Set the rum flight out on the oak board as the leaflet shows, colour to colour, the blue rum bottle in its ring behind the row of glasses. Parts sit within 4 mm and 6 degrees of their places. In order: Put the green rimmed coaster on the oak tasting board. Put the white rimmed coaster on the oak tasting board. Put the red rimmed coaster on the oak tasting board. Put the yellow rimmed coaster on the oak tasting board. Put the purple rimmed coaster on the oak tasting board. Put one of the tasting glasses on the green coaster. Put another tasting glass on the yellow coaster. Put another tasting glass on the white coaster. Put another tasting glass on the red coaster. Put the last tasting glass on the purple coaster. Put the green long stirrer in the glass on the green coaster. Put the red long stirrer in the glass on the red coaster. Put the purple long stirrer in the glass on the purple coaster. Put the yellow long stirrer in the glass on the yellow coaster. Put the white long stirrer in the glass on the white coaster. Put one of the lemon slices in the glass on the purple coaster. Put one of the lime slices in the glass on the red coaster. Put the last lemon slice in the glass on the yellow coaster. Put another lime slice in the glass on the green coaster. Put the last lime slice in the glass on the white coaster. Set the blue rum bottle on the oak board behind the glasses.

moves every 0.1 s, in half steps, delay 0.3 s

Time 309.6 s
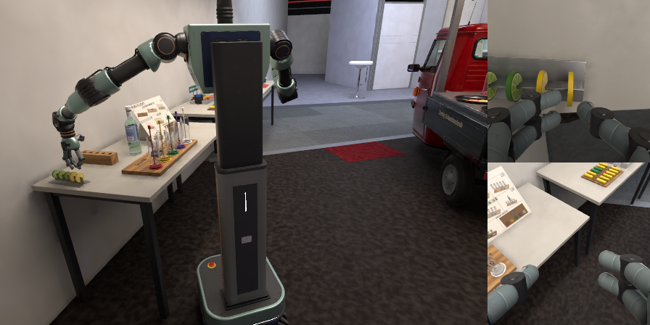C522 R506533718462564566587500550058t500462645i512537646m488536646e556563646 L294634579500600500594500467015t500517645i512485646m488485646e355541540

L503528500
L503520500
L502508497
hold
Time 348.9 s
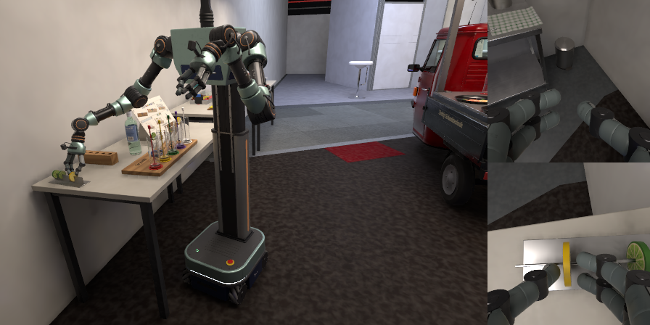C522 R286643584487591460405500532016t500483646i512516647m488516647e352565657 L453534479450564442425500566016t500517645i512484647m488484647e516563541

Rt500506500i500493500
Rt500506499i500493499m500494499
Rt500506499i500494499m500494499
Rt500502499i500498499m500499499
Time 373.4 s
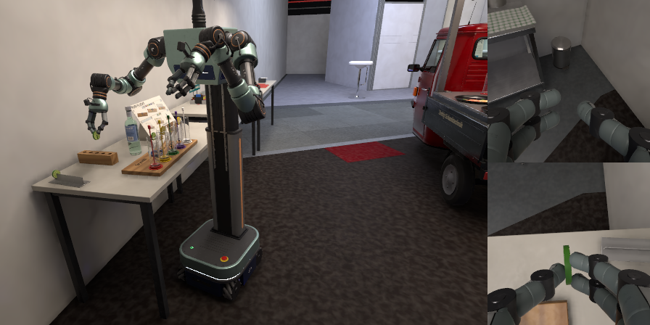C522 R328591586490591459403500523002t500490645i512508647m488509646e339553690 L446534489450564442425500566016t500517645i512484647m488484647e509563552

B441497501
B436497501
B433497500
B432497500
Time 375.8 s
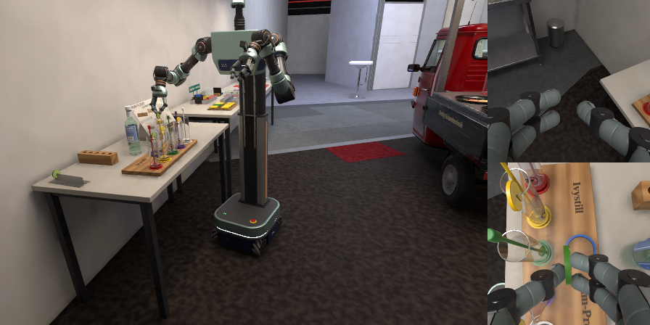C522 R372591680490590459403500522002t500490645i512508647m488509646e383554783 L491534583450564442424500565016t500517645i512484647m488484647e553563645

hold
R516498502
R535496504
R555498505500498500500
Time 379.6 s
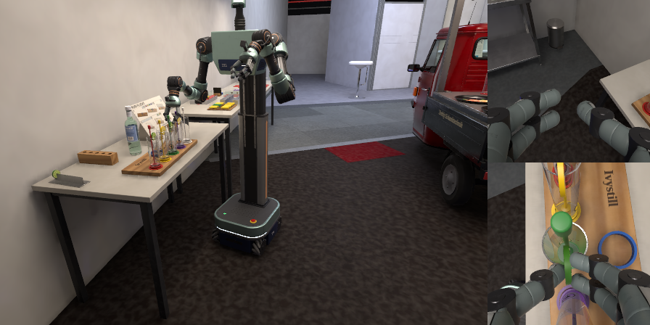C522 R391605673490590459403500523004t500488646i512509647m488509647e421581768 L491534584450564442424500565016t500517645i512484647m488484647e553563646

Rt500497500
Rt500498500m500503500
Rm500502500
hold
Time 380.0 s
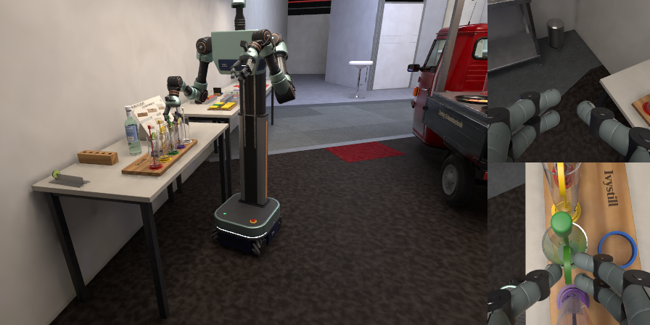C522 R391605673490590459403500523014t500484645i512514647m488514647e421581768 L491534583450564442424500565016t500517645i512484647m488484647e553563646

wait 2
R502486504
R502472507
R501462511
R496456518
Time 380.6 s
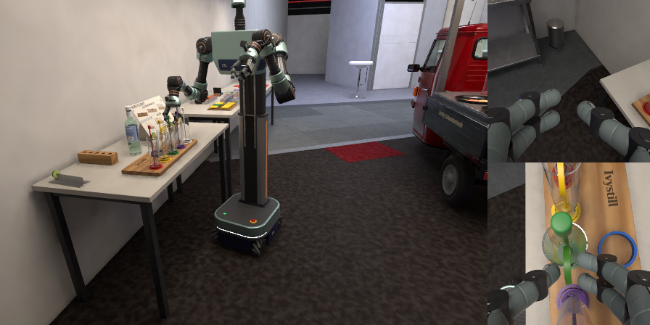C522 R392604673490590459403500523016t500483646i512516647m488516647e421581768 L491534583450564442424500565016t500517645i512484647m488484647e553563646

R484454520
R467458523
R447470525500502500500
R437484525
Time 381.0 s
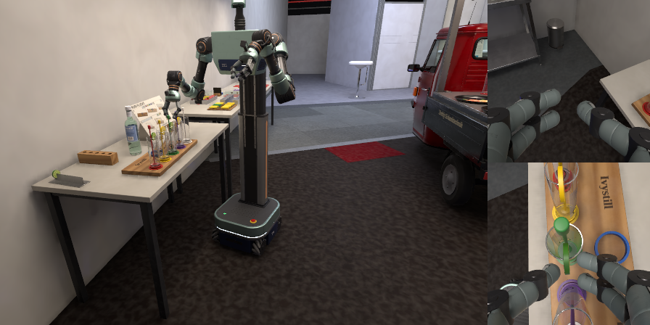C522 R390595676490590459403499523016t500483646i512516647m488516647e411577770 L491534583450564442424500565016t500517645i512484647m488484647e553563646

R440496522498502499500
R448504518
R462504513500502500500
R475502509
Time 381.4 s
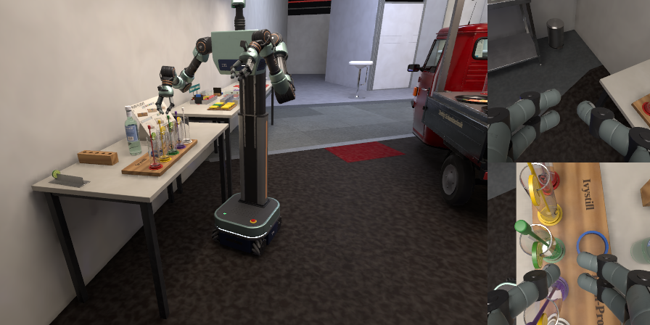C522 R378591681489590459403500524016t500483646i512516647m488516647e388559782 L490534584450564442424500565016t500517645i512484647m488484647e553563646

R488500506
R498500503
hold
hold
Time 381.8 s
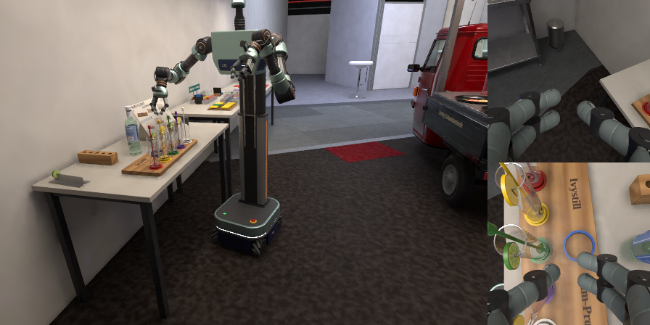C522 R371592682489590459403500525016t500483646i512516647m488516647e382550786 L491534584450564442424500565016t500517645i512484647m488484647e553563646

hold
B504500500
B510501500
B518501500
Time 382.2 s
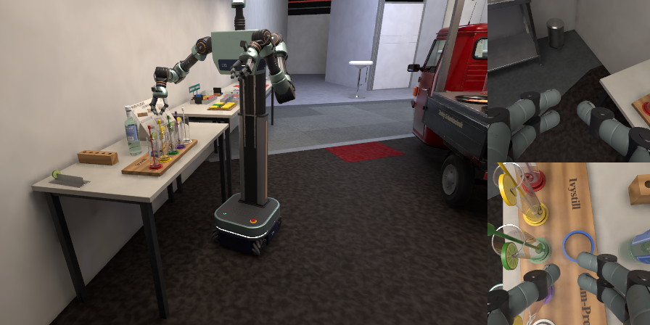C522 R371593683489590459403500525016t500483646i512516647m488516647e382550786 L491534584450564442424500565016t500517645i512484647m488484647e553563646

R498500496 B525502500
B532502500
B538502500
B544503500
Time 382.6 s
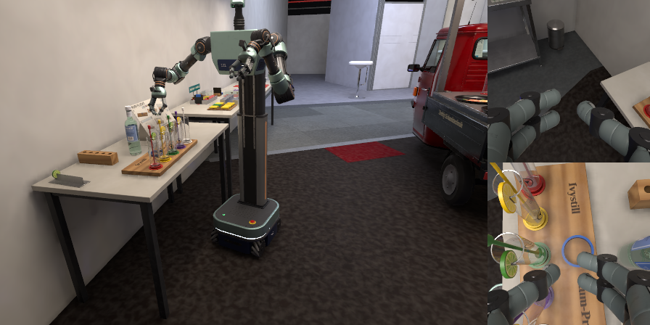C522 R369592677489590458403500525016t500483646i512516647m488516647e379551779 L488534578450564442424500565016t500517645i512484647m488484647e550563639

B549504499
B554504499
B557503500
B562504500
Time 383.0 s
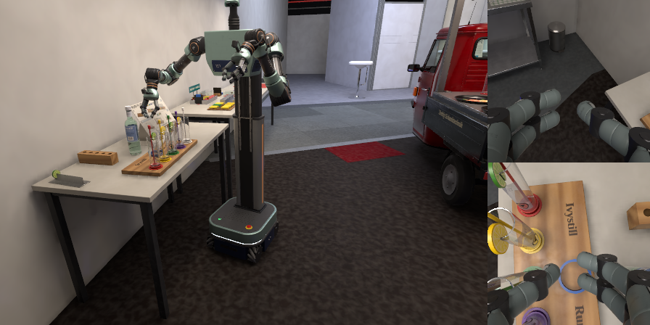C522 R361592659489590459403500525016t500483646i512516647m488516647e372551762 L480534560450564442424500565016t500517645i512484647m488484647e542563622

B563504500
B566504500
B566504500
B566505500
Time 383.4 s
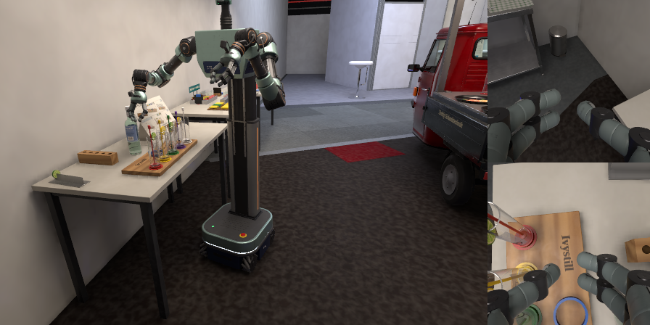C522 R350592635489590459403500525016t500483646i512516647m488516647e361551738 L469534536450564442424500565016t500517645i512484647m488484647e531563598

B566504500
B562504499
B559504499
B556504500
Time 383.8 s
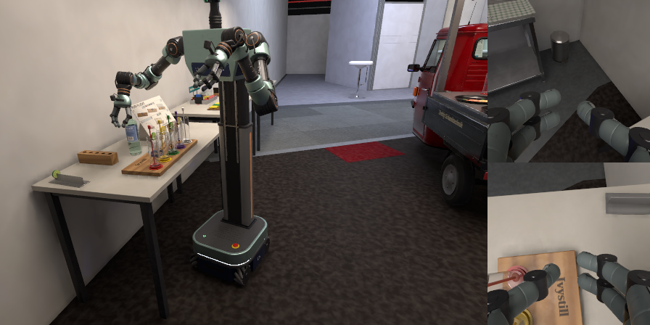C522 R338592608489590459403500525016t500483646i512516647m488516647e349550712 L458534509450564442424500565016t500517645i512484647m488484647e520563571

B552503500
B550503500
B543503500
B537503500
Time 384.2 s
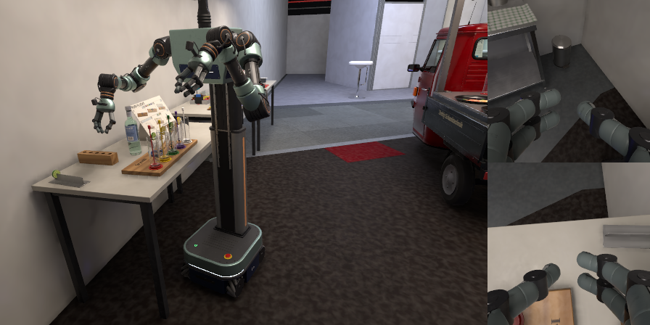C522 R328592586489590459403500525016t500483646i512516647m488516647e339550689 L447534487450564442425500566016t500517645i512484647m488484647e510563548

B531502500
B524501500
B516501500
B510501500
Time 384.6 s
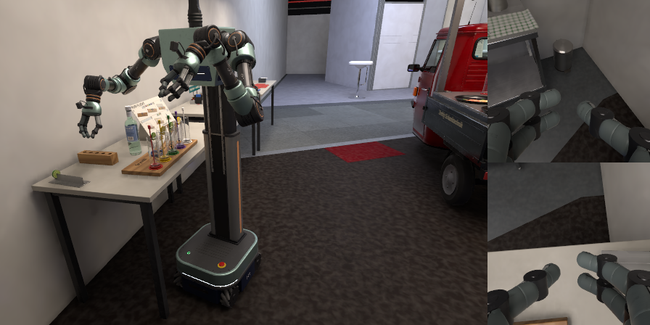C522 R321593570489591459403500525016t500483646i512516647m488516647e332550674 L440534471450564442425500566016t500517645i512484647m488484647e503563533

hold
hold
hold
hold
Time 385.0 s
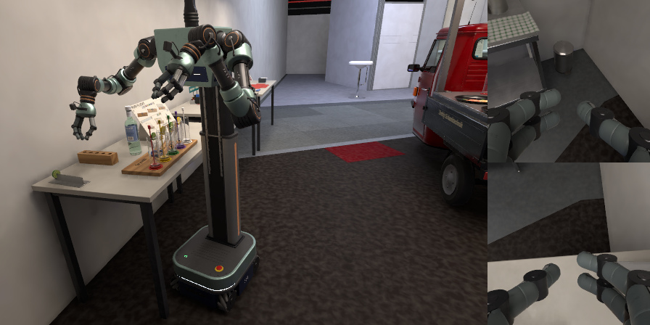C522 R319593566489591459403500525016t500483646i512516647m488516647e330549669 L438534467450564442425500566016t500517645i512484647m488484647e501563528

hold
R486506502
R472514506500502500500
R455522513503504500500
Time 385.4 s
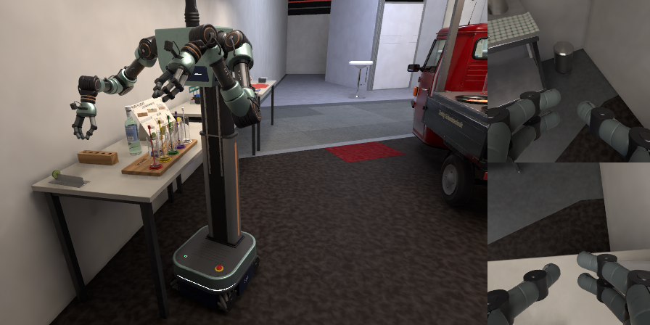C522 R320592566489590459403500525016t500483646i512516647m488516647e330550669 L439534467450564442425500566016t500517645i512484647m488484647e501563529

R436530516503504500500
R422536518501504498500
R413540523501506498500
R409540528502506501500
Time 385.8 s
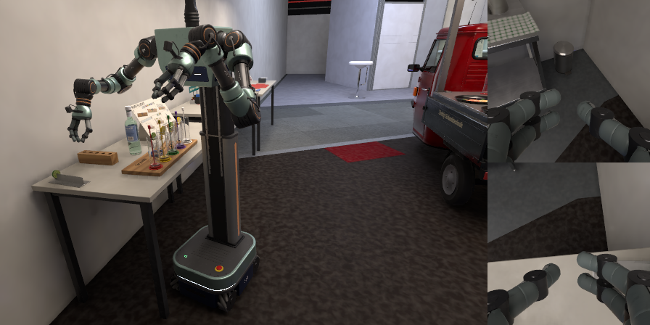C522 R310597568489591460404500527016t500483646i512516647m488516647e328547670 L439534467450564442425500566016t500517645i512484647m488484647e501563529

R410540534502504501500
R415542537499504502500
R418544543
R423544546
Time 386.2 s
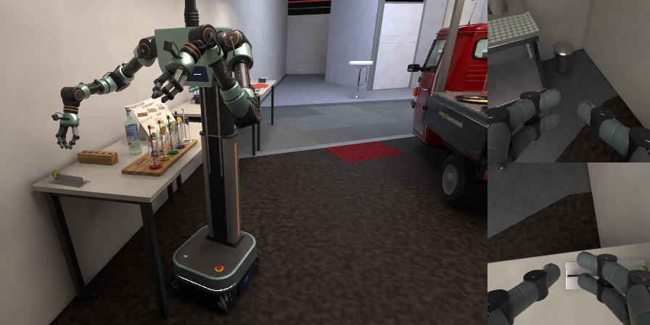C522 R290607574488592462405501531016t500483646i512516647m488516647e326545670 L438534467450564442425500566016t500517645i512484647m488484647e501563529

R425548550499502502500
R429554551
R435556548499500502500
R446554539
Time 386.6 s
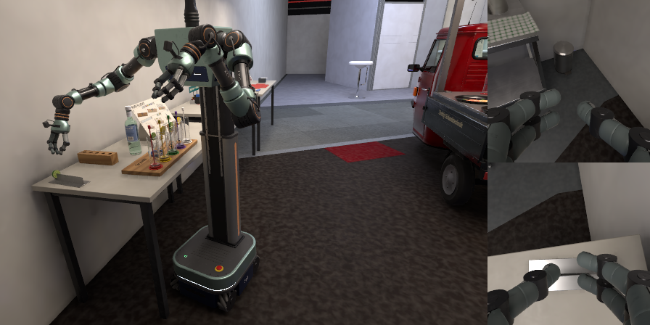C522 R272617583487591461405501532016t500483646i512516647m488516647e327546668 L438534467450564442425500566016t500517645i512484647m488484647e501563529

R461550530
R480540520
R493530509
R499514504
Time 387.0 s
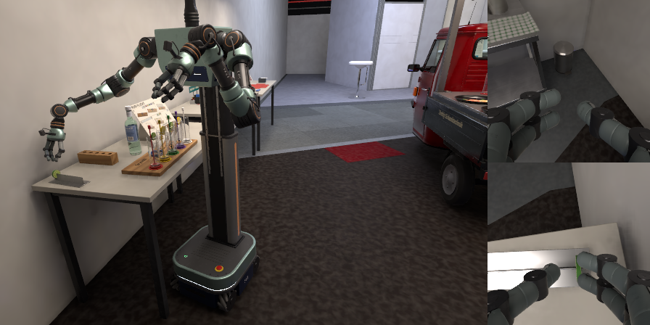C522 R260630592488591460405501532016t500483646i512516647m488516647e328552661 L438534467450564442425500566016t500517645i512484647m488484647e501563529

hold
R503496500499500502500
hold
hold
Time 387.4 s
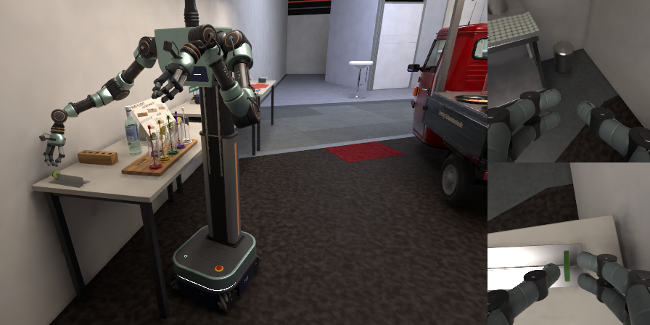C522 R258634593487591461405500532016t500483646i512516647m488516647e329554658 L438534467450564442425500566016t500517645i512484647m488484647e501563529

hold
R503498502
R505504504
R505512507
R506524505499502502500
R505532504
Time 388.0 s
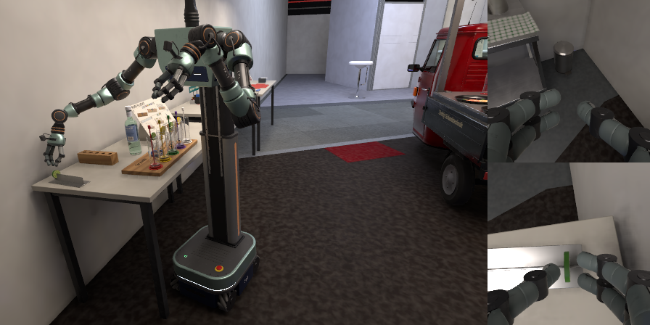C522 R258634593487591460405500532016t500483646i512516647m488516647e329555658 L438534467450564442425500566016t500517645i512484647m488484647e501563529

R503534502
R503526500
R502514501
R502504501
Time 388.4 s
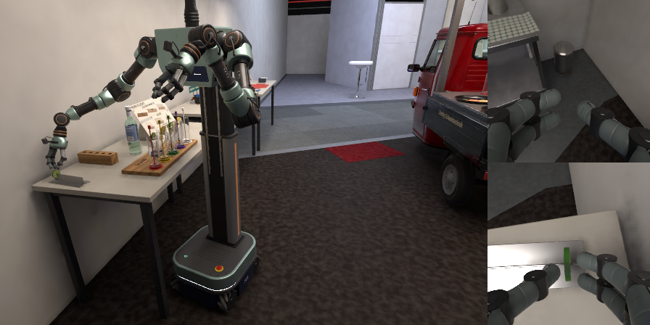C522 R259640594486590460406500533016t500483646i512516647m488516647e331558655 L438534467450564442425500566016t500517645i512484647m488484647e501563529

hold
hold
Rt500505500i500494500m500495500
hold
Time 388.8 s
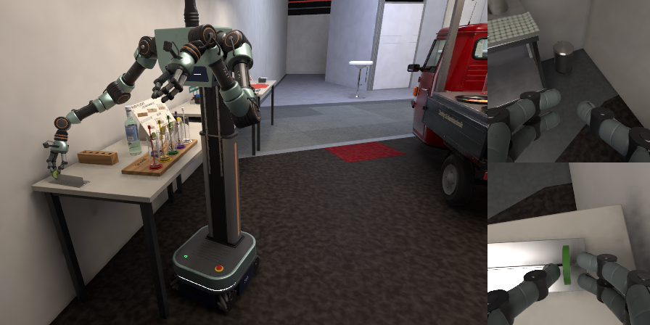C522 R259644594486590460406500533016t500483646i512516647m488516647e331559653 L438534467450564442425500566016t500517645i512484647m488484647e501563529

Rt500505500m500495500
Rt500505500i500494500m500495500
Rt500505500i500494500m500495500
Rt500503500i500494500m500495500
Rt500503499i500498499m500498499
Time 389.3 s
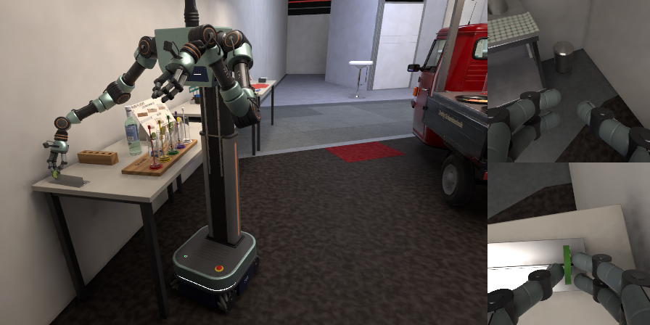C522 R259644594486590460406500533006t500488646i512511647m488511647e331559653 L438534467450564442425500566016t500517645i512484647m488484647e501563529

Rt500506496i500496497m500496497
hold
Rt500508497i500494498m500494498
Rm500495499
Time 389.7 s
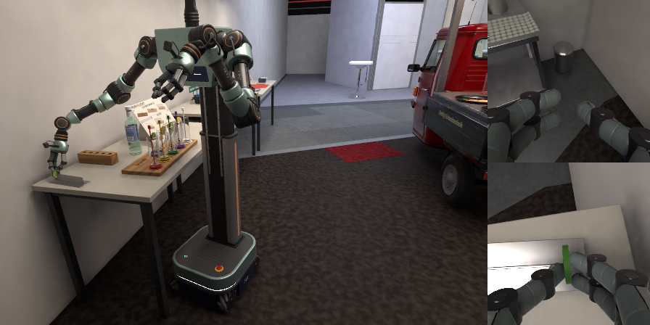C522 R259643594486590460406500533003t500489646i512508648m488509647e331559653 L438534467450564442425500566016t500517645i512484647m488484647e501563529

hold
hold
hold
R503484502
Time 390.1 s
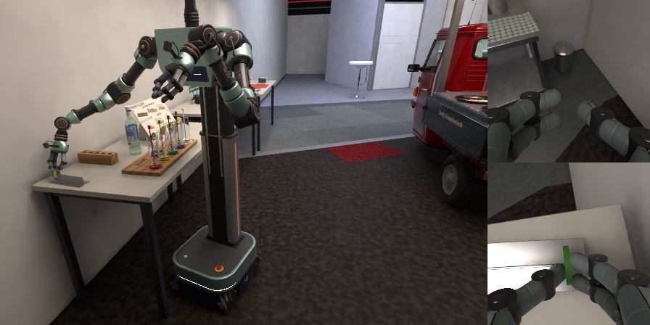C522 R259644594486590460406500533002t500490646i512508647m488509647e331559653 L438534467450564442425500566016t500517645i512484647m488484647e501563529

R503468502
R502454501
R507448498
R521446489
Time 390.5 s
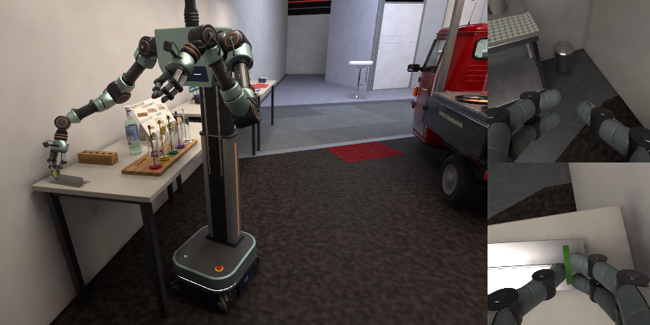C522 R259641594486590460406500533002t500490646i512508647m488509647e331557656 L438534467450564442425500566016t500517645i512484647m488484647e501563529

R537446476
R554440463501498498500
R566434455
R574432451501498498500
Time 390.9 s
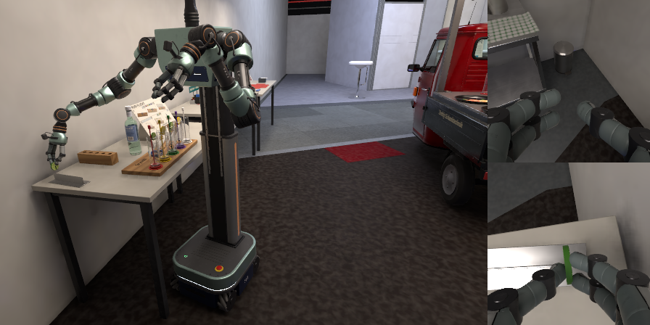C522 R263630591486590460406500533002t500490646i512508647m488509647e329552664 L438534467450564442425500566016t500517645i512484647m488484647e501563529

R577434451503498500500
R577438454
R581440454501498498500
R586444458502498497500
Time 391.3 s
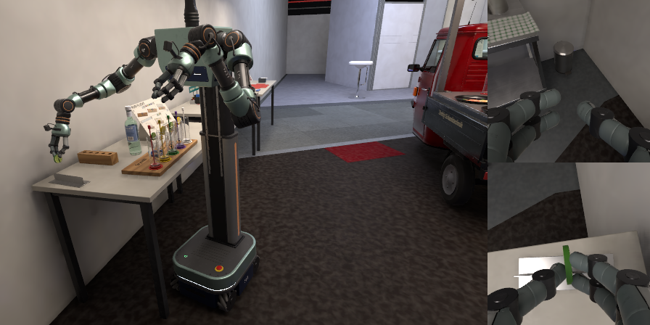C522 R278616581486591461405499532002t500490646i512508647m488509647e327546670 L438534467450564442425500566016t500517645i512484647m488484647e501563529

R591446465502496497500
R594446474498494499500
R594446484497492500500
R583450494497492500500
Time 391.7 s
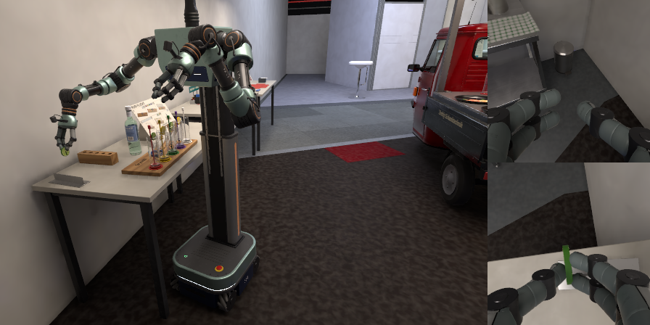C522 R296604571488592463405500530002t500490646i512508647m488509647e327546669 L438534467450564442424500566016t500517645i512484647m488484647e501563529

R570454499496494499500
R548466500496494499500
R533476500
R516488500
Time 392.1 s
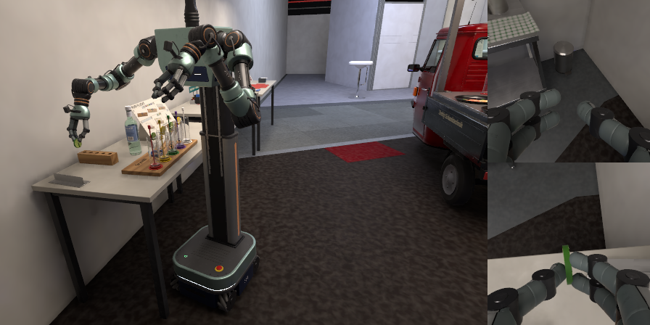C522 R314594569489591460403500526002t500490646i512508647m488509647e325541672 L439534467450564442425500566016t500517645i512484647m488484647e501563529

hold
hold
hold
B498500500
